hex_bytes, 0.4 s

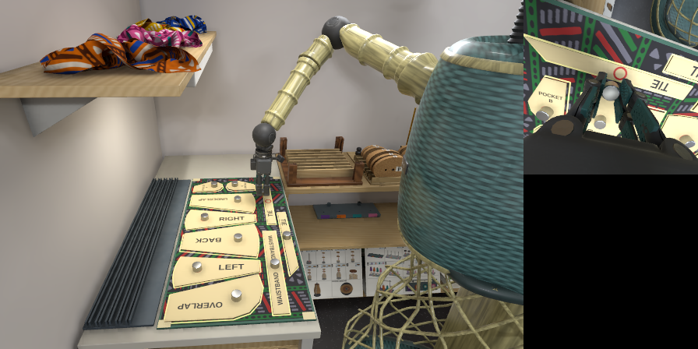R 11 652 1094, -1 100 0, 7 0 -100, 25. Base. Camera 1490, 1 47 88, 100 -1 0

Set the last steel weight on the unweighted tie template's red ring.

8EE8738D6800800800D7A800800800
